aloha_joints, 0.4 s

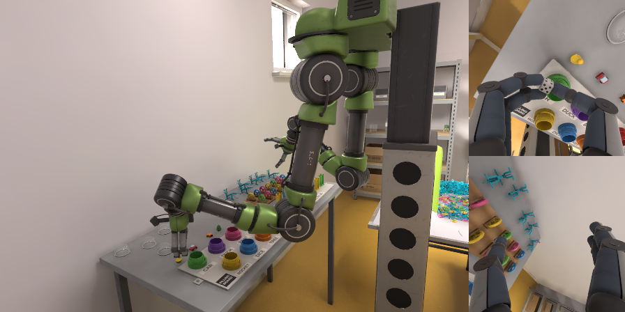R joints 17 -5 138 0 -109 0, 515 -354 224, 86 -27 -43, 42 -12 90, 126, tips 0 -75 146, 12 74 147, -12 74 147. L joints 37 5 109 43 -109 105, 441 405 66, 0 0 -100, 59 -81 0, 7, tips 0 14 129, 12 -13 131, -12 -7 130. Torso joints 593. Base. Camera -166 953 532, 57 -80 -21, -82 -57 -6
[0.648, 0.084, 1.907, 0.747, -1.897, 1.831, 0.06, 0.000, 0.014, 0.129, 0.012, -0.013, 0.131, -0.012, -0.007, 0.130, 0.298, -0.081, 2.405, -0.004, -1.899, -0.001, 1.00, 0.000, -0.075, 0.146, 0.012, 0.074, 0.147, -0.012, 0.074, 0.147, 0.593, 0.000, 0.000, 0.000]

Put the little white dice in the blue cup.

[0.503, -0.146, 2.159, 0.761, -1.943, 1.822, 0.00, 0.000, 0.011, 0.128, 0.012, -0.009, 0.129, -0.012, -0.008, 0.130, 0.298, -0.080, 2.404, -0.004, -1.899, -0.002, 1.00, 0.000, -0.075, 0.146, 0.012, 0.074, 0.147, -0.012, 0.074, 0.147, 0.593, 0.000, 0.000, 0.000]
